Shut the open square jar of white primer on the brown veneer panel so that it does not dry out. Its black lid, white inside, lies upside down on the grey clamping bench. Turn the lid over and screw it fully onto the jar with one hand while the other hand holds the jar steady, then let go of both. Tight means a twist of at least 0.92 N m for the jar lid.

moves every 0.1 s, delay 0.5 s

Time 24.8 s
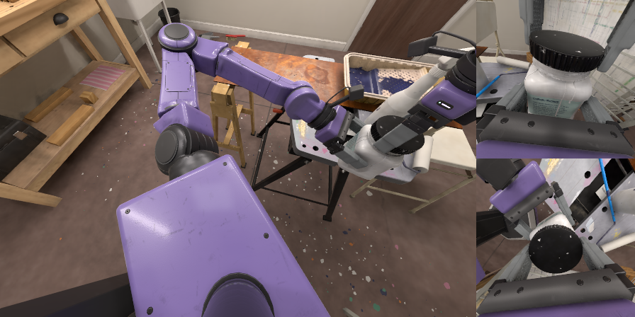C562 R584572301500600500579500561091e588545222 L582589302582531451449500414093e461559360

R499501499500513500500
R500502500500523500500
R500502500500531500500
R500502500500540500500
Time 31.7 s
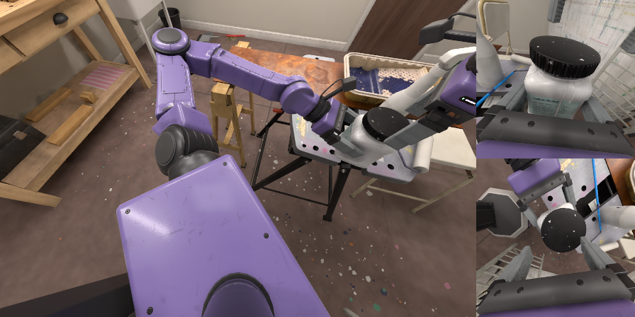C562 R583565302506599511567488574094e555509216 L582589312586531460458500409093e455561360

R498491502511494494500e510497478 L494497576500478499500
R498494501507496496500e508499485 L493497576500479499500
R499497500504498498500 L493497576500479499500
L492497576501479499500
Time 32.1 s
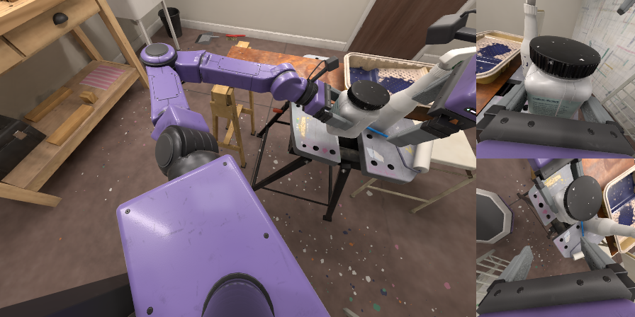C562 R583561303514594531556467576094e552504205 L580589337593531482481500402093e446569357

R500499499 L492497575501478499500
L491497575500478499500
L491497574500478499500
L491498573500479499500
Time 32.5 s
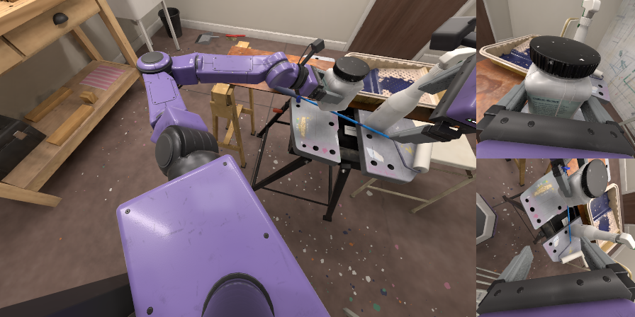C562 R582558304519587545546452574094e555502197 L578589364595531507507499400093e442572355

L491501570501480500500
L491504567501481500500
L492509561501482500500
L493513555501483499500
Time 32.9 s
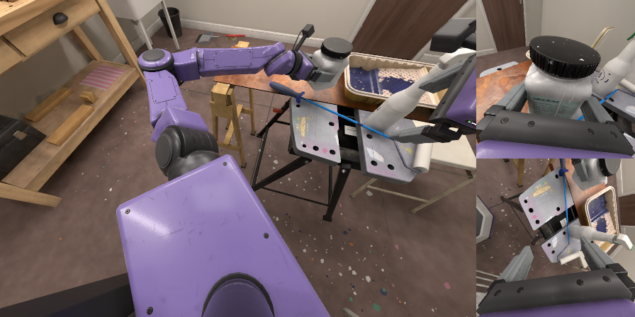C562 R582558304519587546545450574094e556502196 L576590391590531531533499406093e444570356

L494517546501486499500
L495519536501489499500
L496519524501493500500
L497518514501495500500
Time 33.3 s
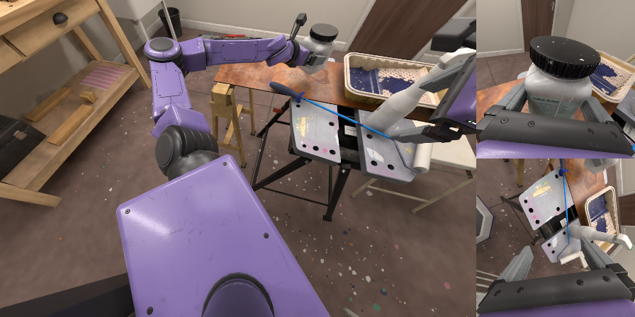C562 R582557304519587546546450574094e556502196 L572591419578532554558499418093e453563359

L499514505
L500510501
L500505499
hold
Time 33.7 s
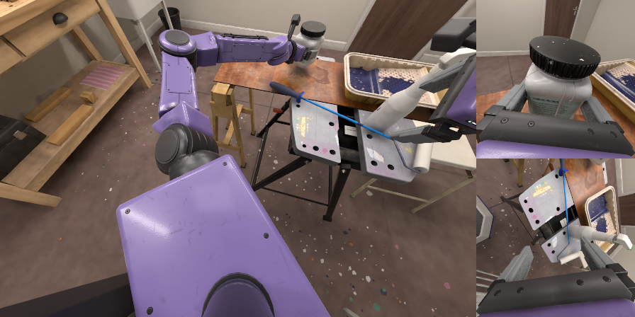C562 R582558304519587546546451574094e556502196 L570599435568531566570499429093e461562361

L499500499
hold
hold
hold
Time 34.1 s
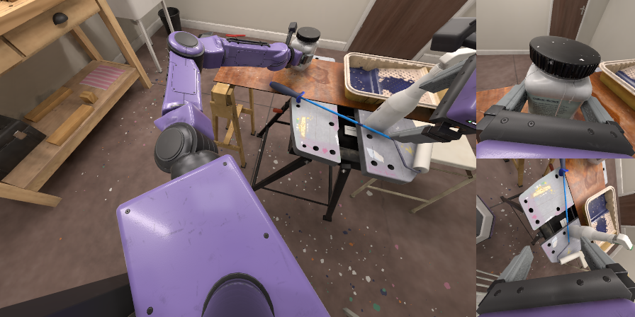C562 R582558304519587546546451574094e556502196 L570604438565532569572499431093e463564361

L500500499500500500510
hold
L499500498
L497500496
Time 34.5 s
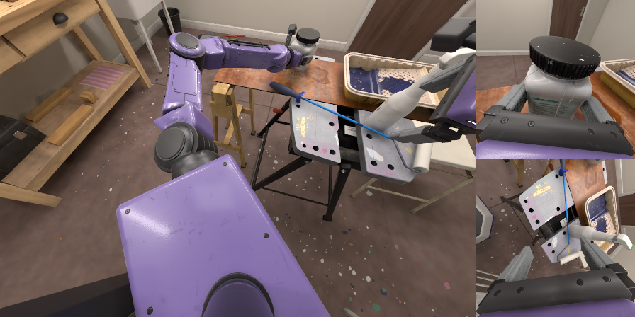C562 R582557304519587546546450574094e556502196 L570605438566531569572500431093e463564361

L493500491
L488499487
L483497483
L481495481499500501500
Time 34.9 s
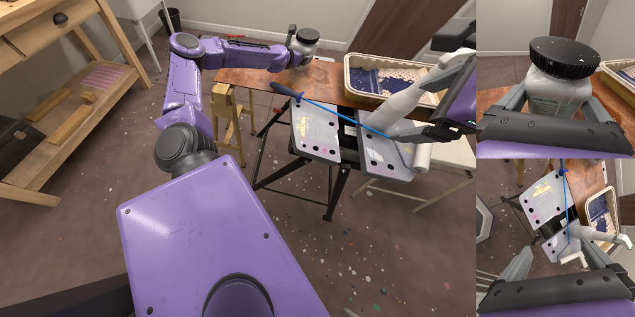C562 R582557304519587546546450574094e556502196 L570605438566530569572500431094e463564361

L479489479497500502500
L479482478495500505500
L478474477493500507500
L479467476490500510500
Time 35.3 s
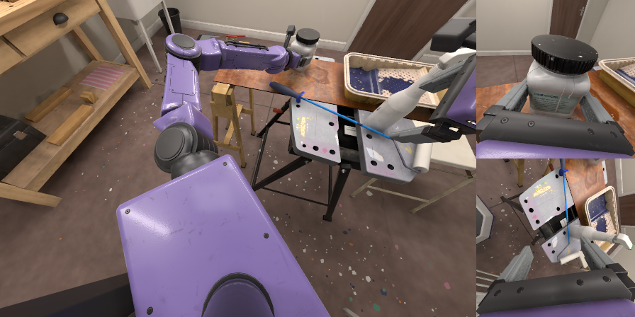C562 R582557304519587546546450574094e556502196 L567605435566531569572500431094e458565361

L479464476489500511500
L480463476489501511500
L483469479490501509500
L487476485492501507500
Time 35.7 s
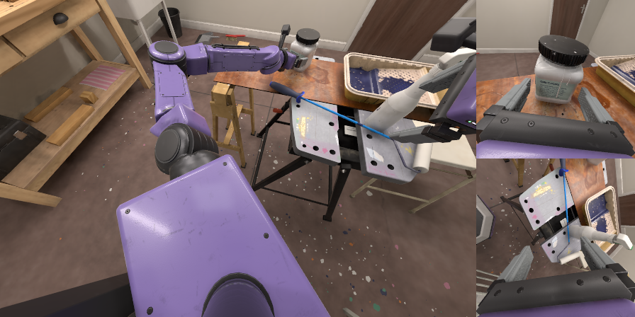C562 R582557304519587546546451574094e556502196 L560600428564535568573500431094e447569357

L492485491
L496493496497500503500
L499498498499500501500
hold
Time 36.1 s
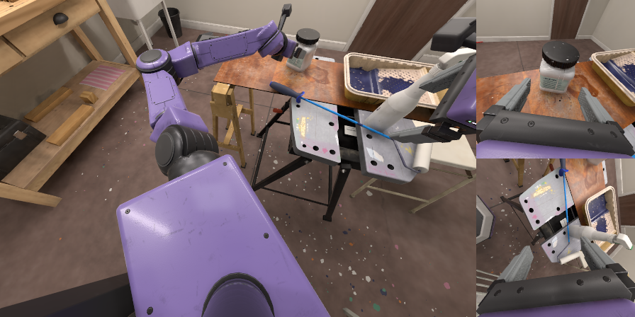C562 R582557304519587546546450574094e556502196 L553590421560549564573500432094e443571356

hold
hold
hold
hold
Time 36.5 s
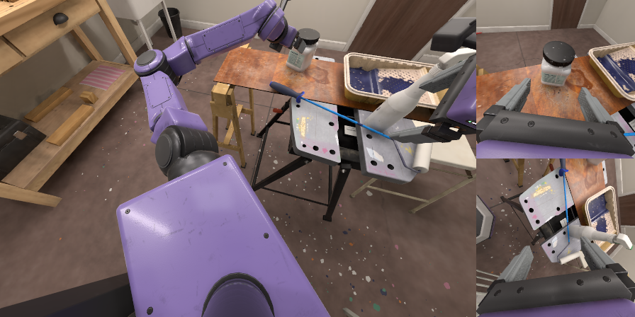C562 R582557304519587546546450574094e556502196 L550583417557557559572500431094e442571355

L500500501
hold
hold
hold
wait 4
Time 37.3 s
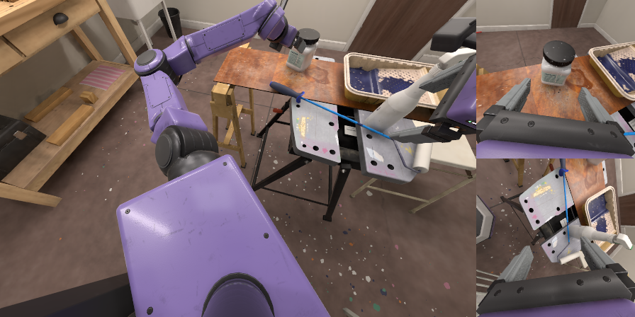C562 R582557304519587546546450574094e556502196 L550583417557557559572500431094e442571355

hold
hold
hold
hold
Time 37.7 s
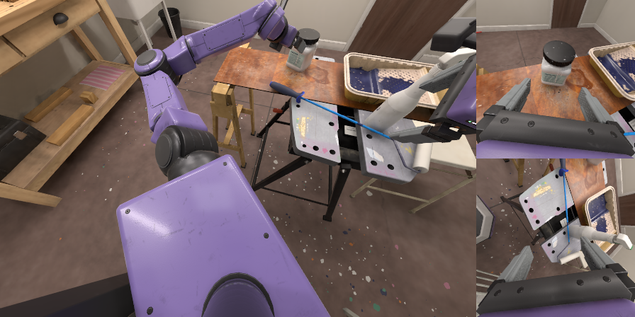C562 R582557304519587546546450574094e556502196 L550583417557557559572500431094e442571355

hold
hold
hold
hold
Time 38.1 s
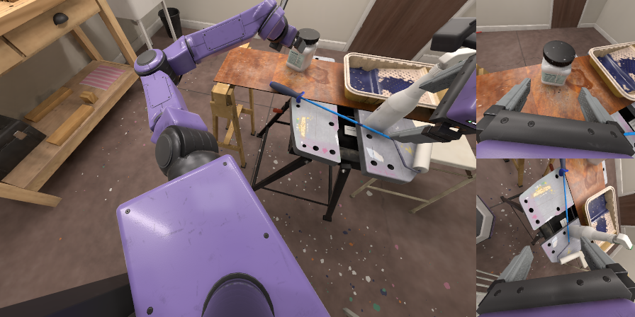C562 R582557304519587546546450574094e556502196 L550583417557557559572500431094e442571355

done
